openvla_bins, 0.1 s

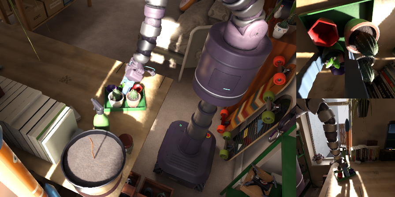R -127 -34 1188, -41 72 56, 11 65 -75, 64. Camera 940, 9 -65 -75

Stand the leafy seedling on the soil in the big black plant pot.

129 124 124 128 128 128 130
